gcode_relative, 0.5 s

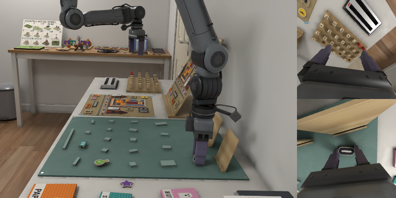R 157 -604 821, 0 0 -100, -57 -82 0, 48. L 430 259 993, 0 0 -100, 0 100 0, 94. Base. Camera -387 -1173 1214, 52 81 -29, 85 -53 4

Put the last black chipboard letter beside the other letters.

T1 G91 G1 X-0.1 Y0.4 Z24.5 A0.0 B0.0 C0.0 S43.2
